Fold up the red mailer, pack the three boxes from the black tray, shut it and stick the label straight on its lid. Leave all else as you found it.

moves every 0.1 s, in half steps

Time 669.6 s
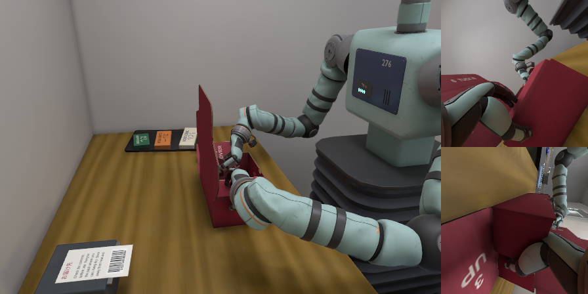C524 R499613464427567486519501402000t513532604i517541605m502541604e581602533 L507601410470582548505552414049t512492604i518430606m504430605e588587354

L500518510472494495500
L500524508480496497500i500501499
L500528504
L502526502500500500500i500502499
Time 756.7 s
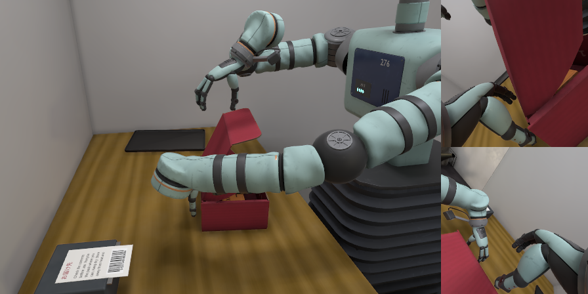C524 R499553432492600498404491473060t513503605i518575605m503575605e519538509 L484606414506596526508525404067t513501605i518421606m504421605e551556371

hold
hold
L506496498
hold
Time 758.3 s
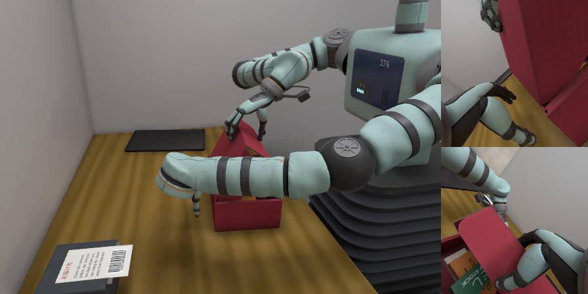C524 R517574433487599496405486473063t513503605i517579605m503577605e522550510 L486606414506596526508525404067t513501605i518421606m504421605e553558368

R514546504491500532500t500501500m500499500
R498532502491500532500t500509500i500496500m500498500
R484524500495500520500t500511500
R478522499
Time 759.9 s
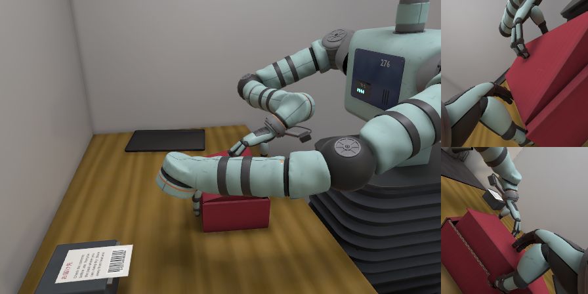C524 R517595434479598494406478473059t513504604i518576605m503576605e525560514 L486606414506596526509525404067t513501605i518421606m504421605e553558368

R510508500511500466500i500499500
R512510500509500468500
R510514500505500480500t500499500m500498500 Li499500500
R504514500t500497500i500501500
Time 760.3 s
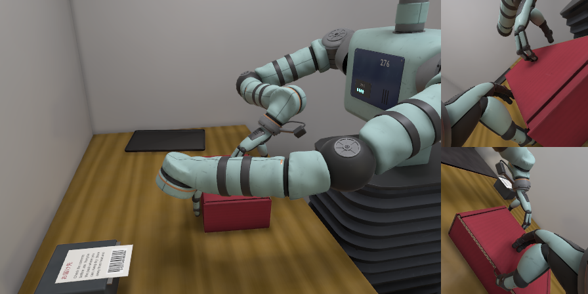C524 R520598434500600500404500472057t513506604i518575605m503576605e525559513 L486606414506596526509525404067t513501605i519420605m504421605e553558368

R504510502
Rm501499501
hold
hold
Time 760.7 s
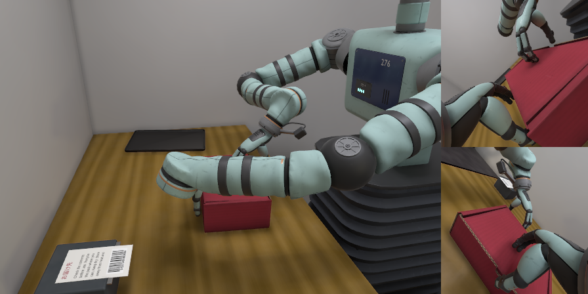C524 R520598434499600499404499472060t513503604i518576605m503577604e525559513 L486606414506596526509525404067t513501605i518421605m504421605e553558368

Rm501498502
Ri500500501
Rm501497502 L500498500
hold
R502508500
hold
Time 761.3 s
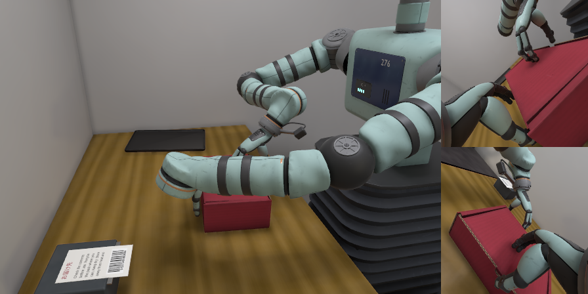C524 R520598434498600500404498472060t513503604i518575606m504576605e525559513 L486606414506596526508525404067t513501605i518421605m504421605e553557368

hold
R502492506502484496500t500504500m500496501 L490478492512488506500t500498500i500505501m500503500
R502474510502468496500t500506500i500495499m500491500 L483458482522478511500t500492500i500510501m500508500
R500460512500464498500t500506500i500491499m500495499 L491448478526476513500t500489500i500513500m500512500
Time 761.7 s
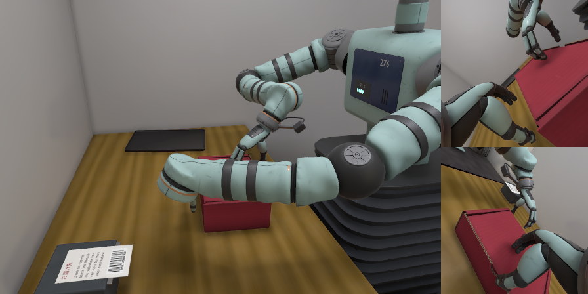C524 R520595435500600500409500458052t513507604i518572606m504570606e525557517 L483601411498593536517535408058t513497605i518427606m504426605e555559364

R500458512500464500500t500506500i500491499m500495499 L505444480526476513500t499489500i500511500m500512500e542514437
R498462514500462500500t500505500i500495500m500496500 L511446478526474513500t500490500i500510500m500512500e548516439
R494468516500462500500i500499500m500498500 L511452474524474513500t500490500i500505500m500510500
R485476520498464500500t500512499i500494500m500496500 L505462468520472513500t500490500i500506500m500505500
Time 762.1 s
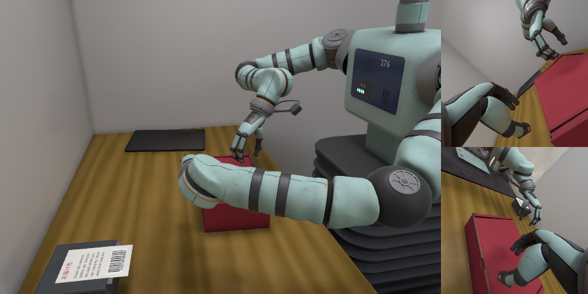C524 R518588438500600500425500434042t513512604i518566605m504567605e524552526 L484590406481585549530553420033t513485605i518438606m504440606e566562350

R477486523500464500500t500501500i500499500m500499500 L499478464514468512500t500500499
R471492525500462500500t500510499i500493499m500496499 L495490456510466510500t500492498i500510498m500505499
R469494527500462500500t500496500i500502500m500501500 L493496450508466510500t500497500i500502500m500502500
R469494527500464500500m500501500 L493500448506464510500t501490499i500505499m500503499
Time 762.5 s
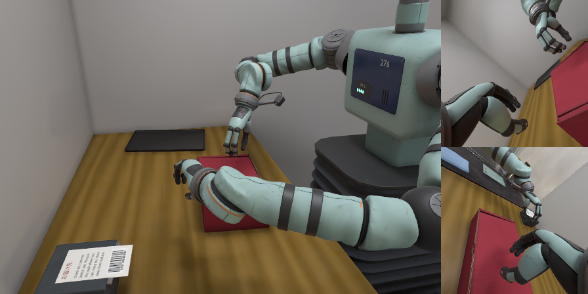C524 R512586444500600500446500416033t513518604i518562605m504564605e527549536 L481588396462579547544561434022t513479604i518444605m504443605e576567343

R469496527500464500500t500494501 L493502448506464510500t500501501i500497501m500499500
R471496525500462500500 L493502448506464510500t500501500
R471496525500462500500 L493504450506464510500
R469496527500462500500 L493502450506464510500i500499500
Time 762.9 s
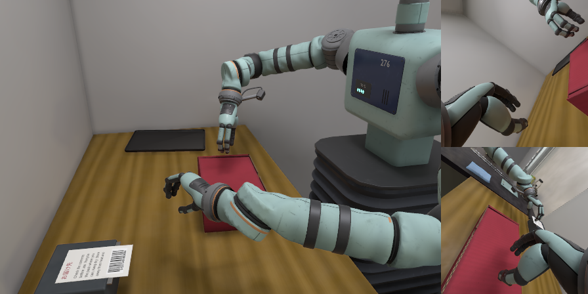C524 R505586449501600500472500404040t513513605i518565605m504566605e528547542 L479589384444574538555567450024t513479604i518442606m504442605e585570339

R469496527500462502500 L491502448506464510500e526506489
R469496525500464502500 L491502448506464510500
R469496525500464500500 L491502450506464510500
R469496525500462500500 L491502452506464510500
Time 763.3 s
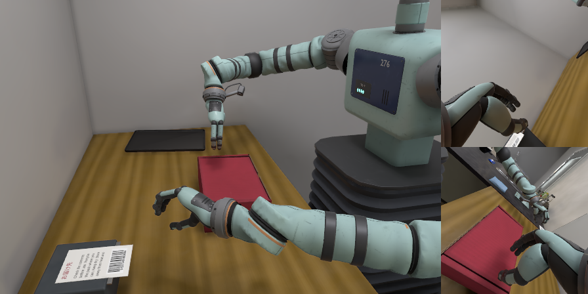C524 R497585455501600500499500400040t513513605i518565605m504566605e529547543 L476590372431568524561573470024t513479604i518442605m504442605e590571336

R471496523500464502500 L491502452506464510500
R484496516500478502500 L489504454506464510500
L487510460504464508500
L483520470504464508500
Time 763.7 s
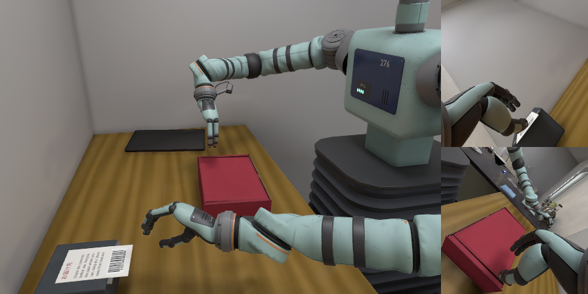C524 R494585457500600499513499401040t513513605i518565605m504566605e528547541 L473592361422562506562578489024t513479604i518442605m504442605e589564333

L479530481506464510500e479540537
L472538493506464510500e472556555
L472540497504466508500
L484524502502478506500
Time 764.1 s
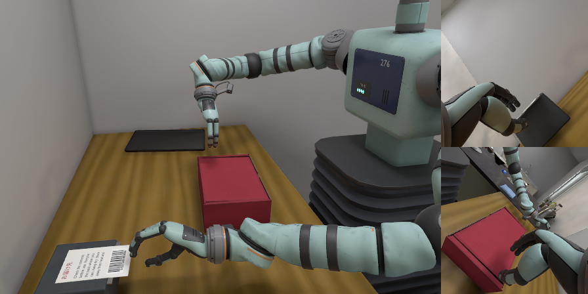C524 R494585457500600499513499401040t513513605i518565605m504566605e528547541 L467600359419557489557582507024t513479604i518442605m504442605e584573342

hold
L502498502500498500500
hold
hold
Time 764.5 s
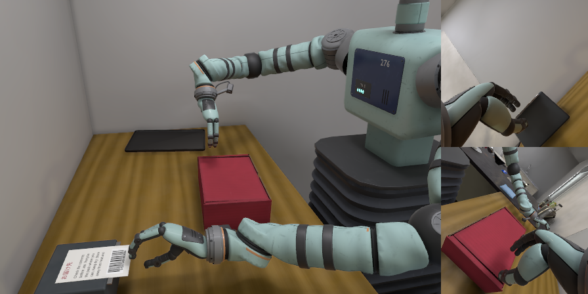C524 R494585457500600499513499401040t513513605i518565605m504566605e528547541 L466601359419557487556582508024t513479604i518442605m504442605e583575344

L484496498
L468496495
L466496497
L472496497
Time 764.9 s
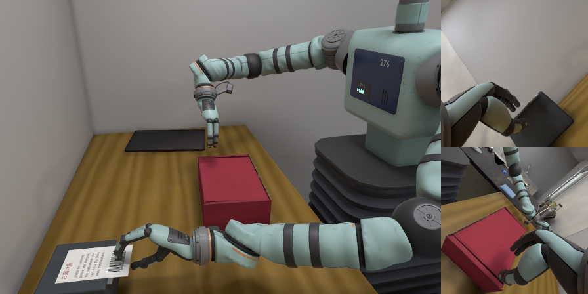C524 R494585457500600499513499401040t513513605i518565605m504566605e528547541 L460601358419557487556582508024t513479604i518442605m504442605e578574347

L484496500
L498496500
hold
hold
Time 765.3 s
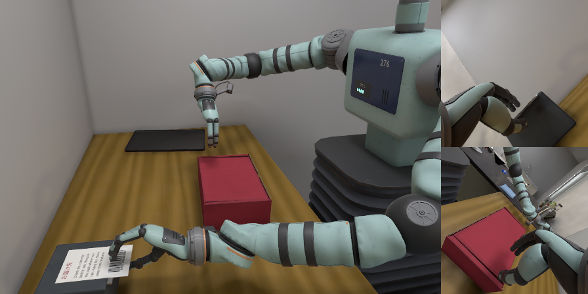C524 R494585457500600499513499401040t513513605i518565605m504566605e528547541 L459601358419557487556582508024t513479604i518442605m504442605e576574349

L502496500
hold
Lt500496500i500505500m500504500
hold
Li500505500m500505500
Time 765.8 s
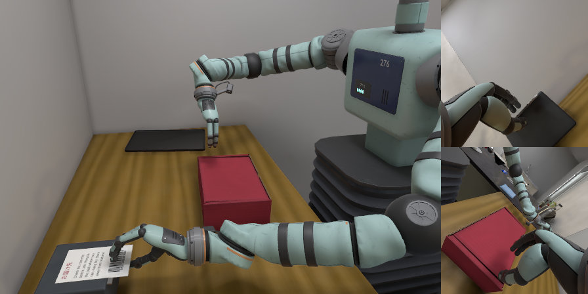C524 R494585457500600499513499401040t513513605i518565605m504566605e528547541 L458601358419557487556582508017t513476604i518446605m504445605e576574349

Lt500497500i500505500m500505500
Lt500497500i500505500m500505500
Lt500497500i500505500m500505500
Lt500497500i500506500m500505500
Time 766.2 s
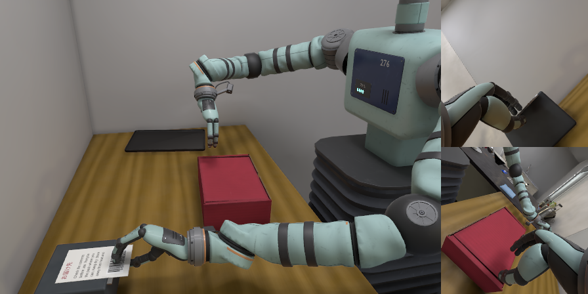C524 R494585457500600499513499401040t513513605i518565605m504566605e528547541 L458601358419557487556582508009t513473604i518452606m504451605e576574349

Lt499497500i500506500m500505500
Lt499497500i500504500m500505500
Lt500496500i500500499m499500500
Lt500496500
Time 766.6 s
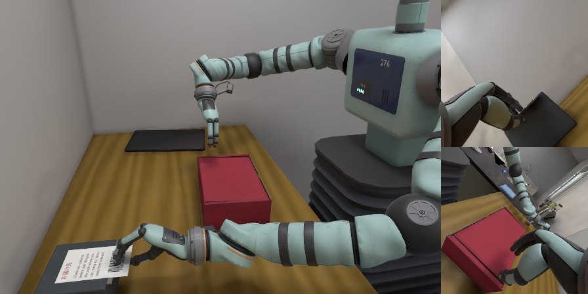C524 R494585457500600499513499401040t513513605i518565605m504566605e528547541 L459600358419557487556582508005t513471605i518453606m503453606e576574349

Lt500495500
Lt501492497i499510497m500506498
Lt502483493i498516494m501509496
Lt503476488i498521491m501513494
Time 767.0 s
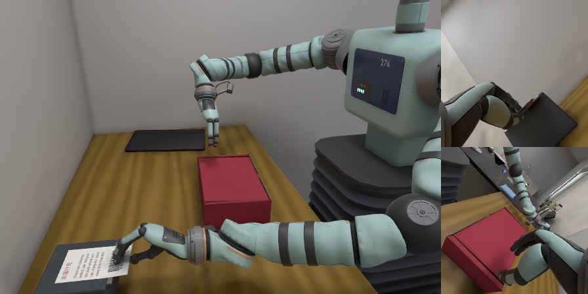C524 R494585457500600499513499401040t513513605i518565605m504566605e528547541 L459600358418556487556583508000t512466603i515455605m503453606e576574349

Lt503478489
R502498500 Lt503480490
hold
hold
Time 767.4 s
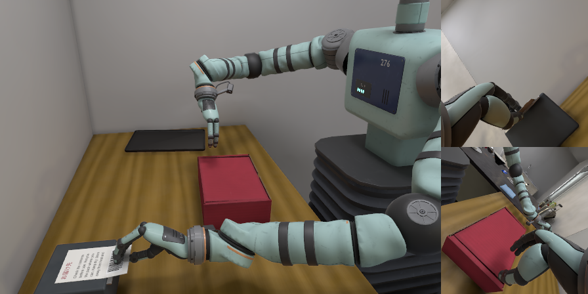C524 R494585457500600499513499401040t513513605i518565605m504566605e528547541 L458600358418556487555583508000t513465603i517456605m502454605e576574349

hold
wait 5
L502502500
L504498500
L508490502t501481491m502511494
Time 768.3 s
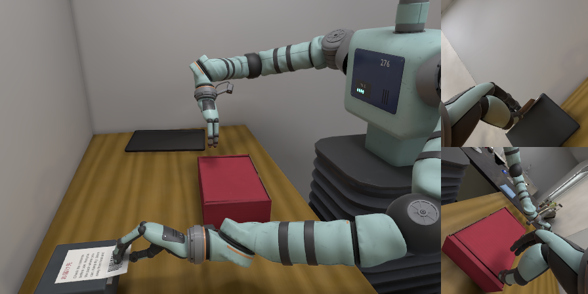C524 R494585457500600499513499401040t513513605i518565605m504566605e528547541 L458599358418556487556583508000t513465603i517456605m502455605e576573349

L512470502
L518444502
L520426503m501507496
L518422505
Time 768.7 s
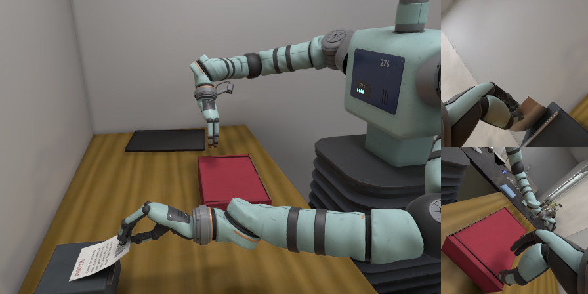C524 R494585457500600499513499401040t513513605i518565605m504566605e528547541 L462587358419557487556582508000t512465603i517458605m503457604e579569343

L518426510
L523432523
L535448543
L546468569
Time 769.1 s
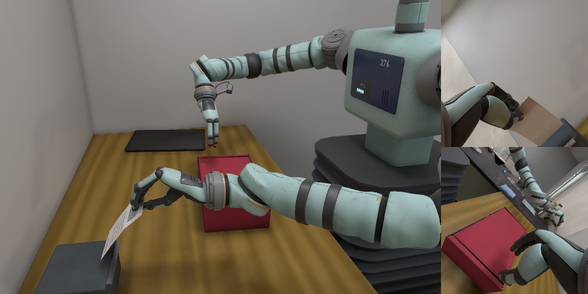C524 R494585457500600499513499401040t513513605i518565605m504566605e528547541 L468575365419557487556582508000t512465603i517458605m503457604e581562336

L554486586
L555494592500502500500
L555498594
L553500594
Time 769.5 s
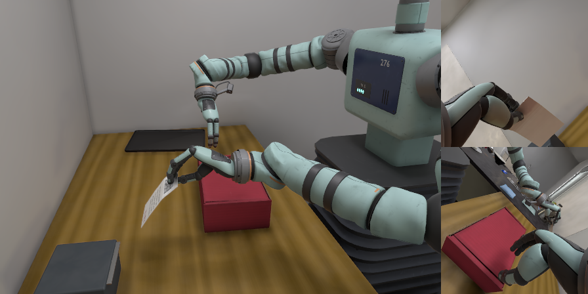C524 R494585457500600499513499401040t513513605i518565605m504566605e528547541 L480575385419557488557582508000t512465603i517458605m503457604e582566338

L553498592
L553498594500502502500
L553498594
L555498592
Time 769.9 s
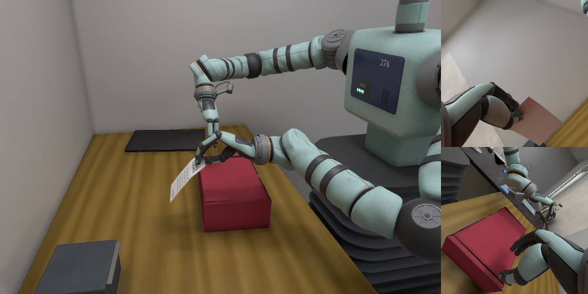C524 R494585457500600499513499401040t513513605i518565605m504566605e528547541 L491575406418557488556582507000t512465603i517458605m503457604e579574347

L555498592
L553498592500502500500
L553498592
L553498592
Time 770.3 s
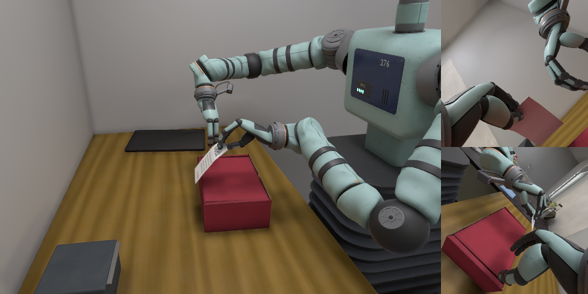C524 R494585457500600499513499401040t513513605i518565605m504566605e528547541 L503575426418557489556582507000t512465603i517458605m503457604e578584361

L542498569
L521496533
hold
hold
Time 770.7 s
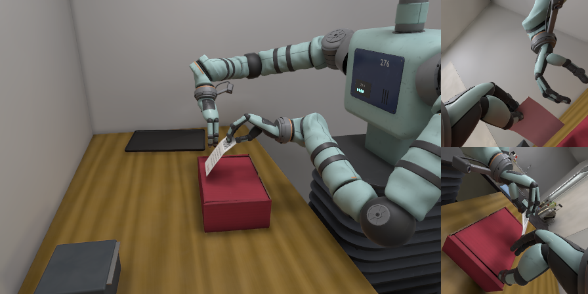C524 R494585458500600499513499401040t513513605i518565605m504566605e528547541 L507575433418557489556582507000t512465603i517458605m503457604e578589370

hold
hold
L508510500
L512522500500498500500
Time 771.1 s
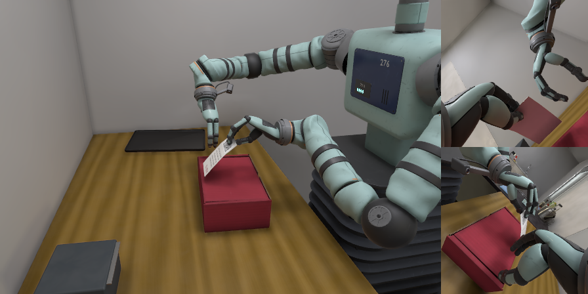C524 R494585457500600499513499401040t513513605i518565605m504566605e528547541 L507577433418557489556582507000t512465603i517458605m503457604e579589370

L514524500
L514526500500498500500
L522532501t500481491m501506497
R502498492 L530536503
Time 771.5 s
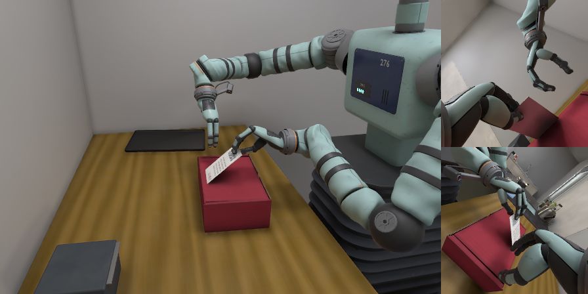C524 R494585457500600499513499401040t513513605i518565605m504566605e528547541 L511584433419557488556582508000t512465603i517458605m503457604e583592370

R503506462502500500500 L530538503
R504514428 L524538501
R507518410 L516540498e512504494
R507520410 L512536498e506502496
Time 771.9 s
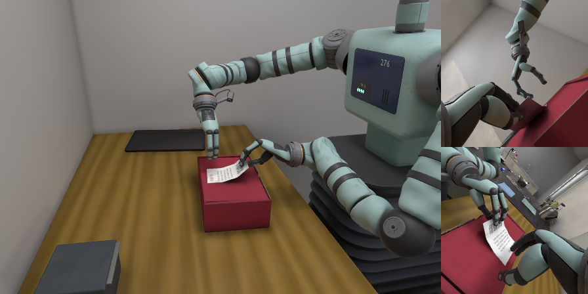C524 R495589442500600501513500401040t513513605i518565605m504566605e524549530 L515593434418557488556582508000t512465603i517458605m503457604e588595370

R506528422 L508522498
R506536438
R505534464
R504526488
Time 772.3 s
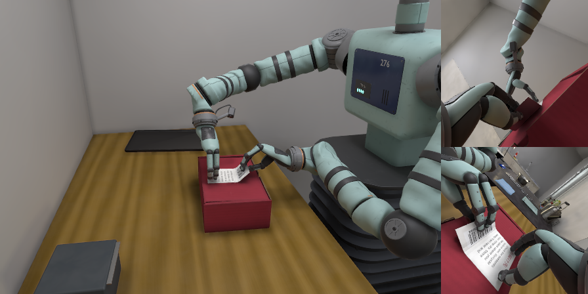C524 R495597431500600501513500401040t513513605i518565605m504566605e523553518 L516595433419557488556582508000t512465603i517458605m503457605e589595370

R504514500
hold
hold
Rt500501500
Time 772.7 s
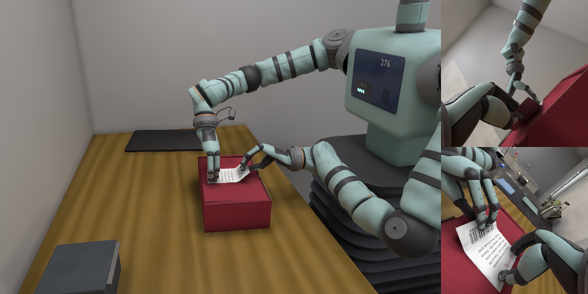C524 R495597431500600500513500401040t513513605i518565605m504565605e523554518 L516595433419557488556582508000t512465603i517458605m503457605e589595370

Ri500501501 Lt501485493i499512494m501505497
Lt500495498i500504498m500502499
Rm499500501 Lt500501500i500499500m500499500
Lt500501500i500499500
Rt500501499i500502500 Lt500502500i500498500m500498500
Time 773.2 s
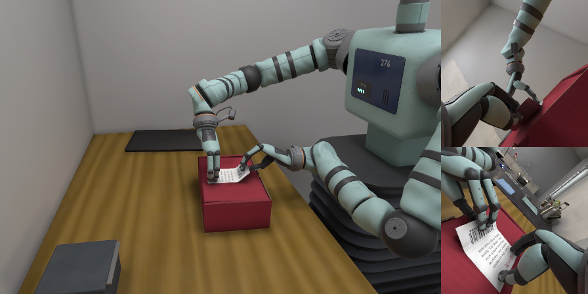C524 R495597431500600500513500401040t512513605i518564606m503566605e523554518 L516595434419557488556582508000t512467603i518457605m504456605e589595370

Lt500502500i500498500m500497500
Rm501500500 Lt500507500i500492500m500493500
Lt501511501i500490500m500491500
Rt500499501i501503500 Lt501513501i500491500
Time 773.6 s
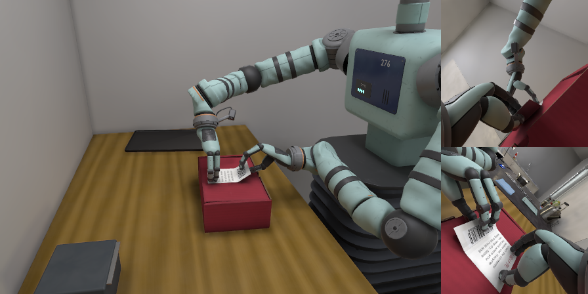C524 R495597431500600499513499401039t513514604i518564605m504566605e524554518 L516595434419557488556582508009t512472603i518451605m504450605e589595370

Lt501511501
Lt501508501m500498501
Lt502505501
Ri500502500
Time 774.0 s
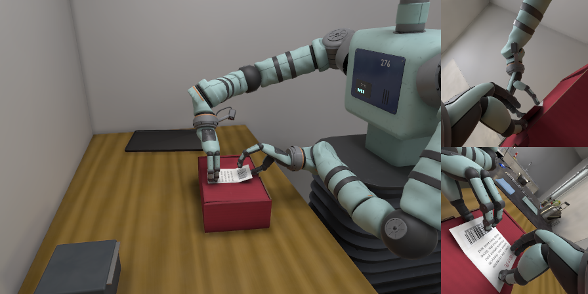C524 R495597431500600500512500401040t513514605i518566605m504565605e523554518 L516595433419557488556582508022t512480604i518446605m503445606e589595370

Rm499500500 Lt502503501
Rt500499500
Ri499501500
L506498502
Rm500500501 L524496505t502502501
R502502504i500500501 L544490503t501502500
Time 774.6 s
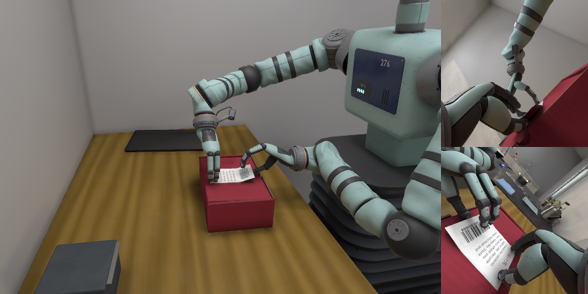C524 R495597431500600500513500401040t514513605i518567605m503565605e523554518 L519594434419557488556582508022t514480605i518446605m503445606e590596370

R504492504 L546478483500506496500
R512482504i500499500 L537468459500512492500
R544482503i500498500 L520470443500514492500t499500500
R568492506 L504476434500512492500t499499500
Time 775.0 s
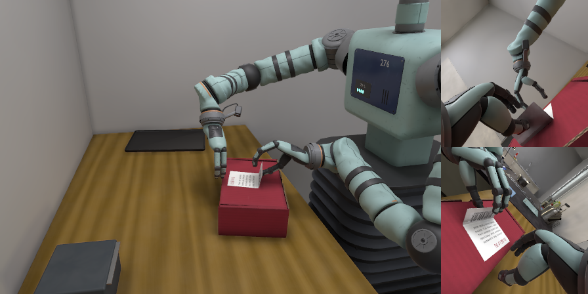C524 R501595432500600500512500401040t513513605i518566606m503565606e523553521 L525589425421561495561579503024t514482605i518446605m503445606e594592358

R554510507i500499500 L492480432500512490500t498497500
R526520505 L486484434500512490500e486416410
R508516502 L484484436500512492500t498497500
R502504502 L484484434500514492500
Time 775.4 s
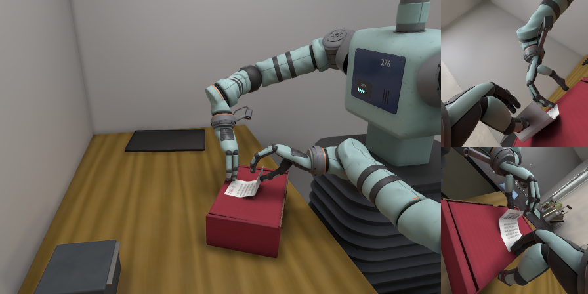C524 R507597432500600499512499401041t513513605i518566606m503567605e525555524 L522586411426567503567575497021t516479605i518446605m503445606e593575339

R506492504m501499500 L484486432500514490500t496498499
R514480504 L486486436500512492500t495498499
R542478507 L493490462500506496500
R568490510 L500494490498502498500
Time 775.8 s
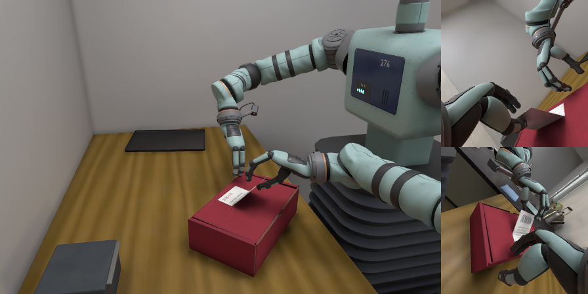C524 R513594433500600500512500401040t513513605i518565606m504566606e525554526 L520585400429570508570571492020t511478604i518446605m503445606e597558327

R556510510 L502494502
R526524507
R508520502
Lt501500500
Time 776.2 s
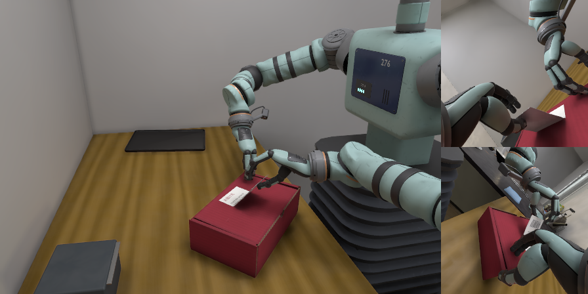C524 R518597434500600500512500401039t513513605i518565605m504565605e526556528 L520584400430571508570571491019t511477604i518446605m503445606e596557327

hold
Ri500501500
Ri500502500m500503501 Lt501503500i500498500m500498499
R500478508t500494500i500509500m500509501 L496496490t501509500i500492501m500492500
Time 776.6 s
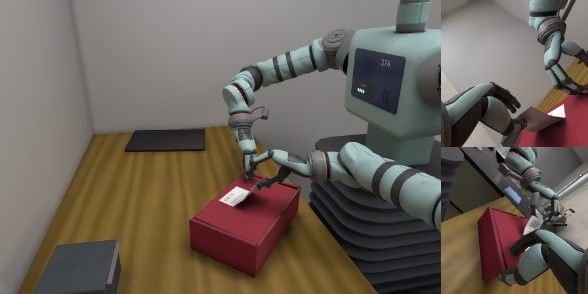C524 R518597434500600500512500401040t513513605i517565605m504565605e526556528 L520584400430571508570571491021t512479604i518445605m503444605e596557327

R498442516t500488500i501517499m500517500 L491492474t502517500i500487501m500487500
R491436538t500483500i500518500m500518500 L487488464t501523498i500483500m500483500
R482460570t500482499i500517499m500517500 L487488462t501527497i500482500m500482500
R476478587t500487498m500511500 L487488464t500528495i500481500m500482500
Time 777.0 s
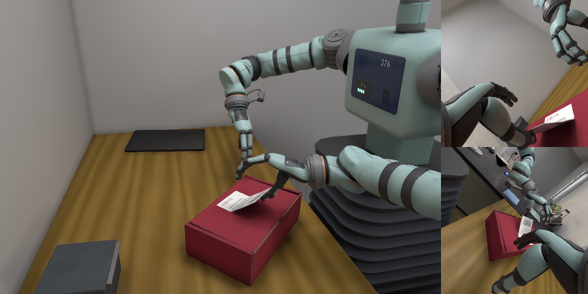C524 R515587445500600500512500401080t513494605i518587605m504586606e526549536 L516583391430571508570571491067t514505603i518425606m503425606e599551324

R475484593 L487488464t502523494i500484499m500483500
R475486593t500497499e534490567 L487488462t501514495i500489498
R475484591 L487488462t499506497
R476484589 L491490474t498500499i500498499
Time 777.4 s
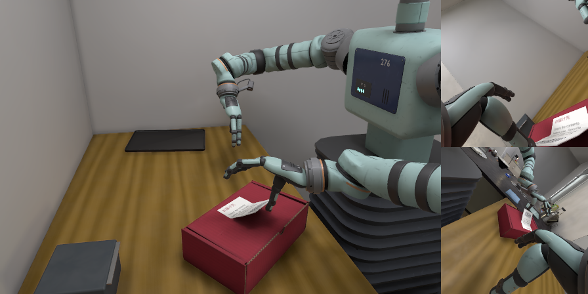C524 R509584465500600500512500401081t513490603i518589604m503589606e534545552 L513581383430571508570571491080t515523598i518411604m503411606e603544321

R478486587 L498496490t498496502
R484488562 L502498498t498493503
R493494526 Lt499492504
Lt499492503
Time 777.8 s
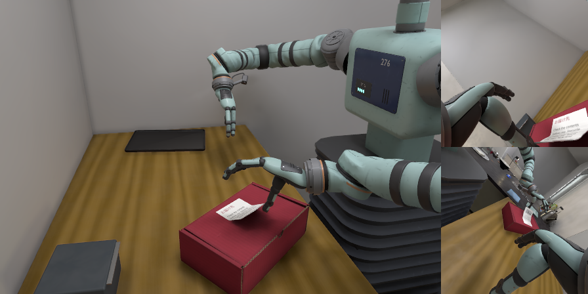C524 R506582476500600500513500401081t513489603i518589604m503589606e539542560 L513581383430571508570571491080t514516601i518411604m503411605e603543321

Lt500493503
Lt498494502
Lt497495501
Lt497496501
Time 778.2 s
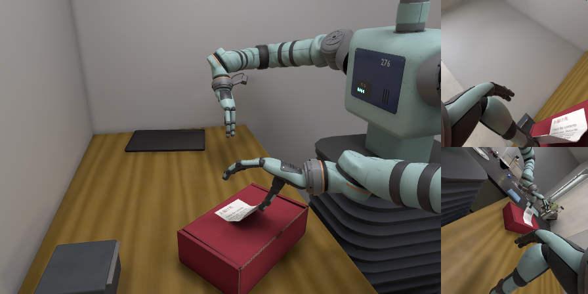C524 R506583475500600500513500401081t513489603i518589604m503589606e539542560 L513581383430571508570571491080t513509603i518411604m503411605e603543321

Lt498497500
hold
Lt499498500
hold
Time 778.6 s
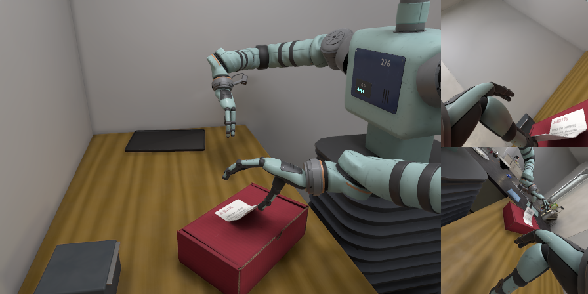C524 R506583475500600500513500401081t513489603i518589604m503589606e539542560 L513581383430571508570571491080t512508603i518411604m503411605e603543321

Lt500498501
hold
hold
Lt500498500
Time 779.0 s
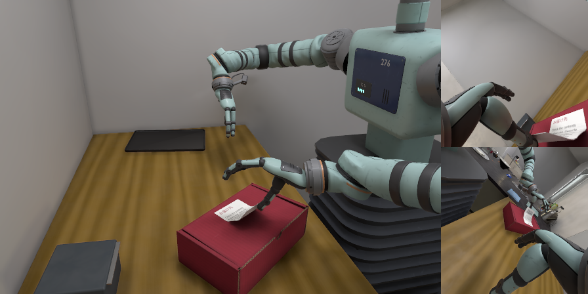C524 R506583475500600500513500401081t513489603i518589604m503589606e539542560 L513581383430571508570571491080t513507604i518411604m503411605e603543321

hold
Lt500499499
hold
Lt500501499
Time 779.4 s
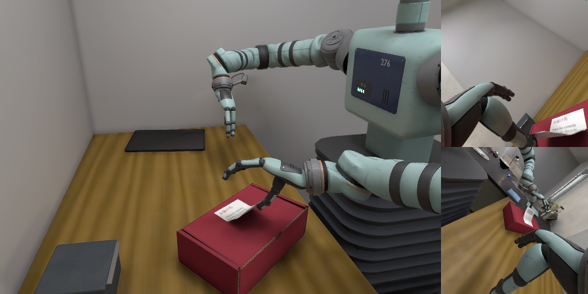C524 R506583475500600500513500401081t513489603i518589604m503589606e539542560 L513581383430571508570571491080t513505603i518411604m503411605e603543321

Lt501500500
hold
hold
hold
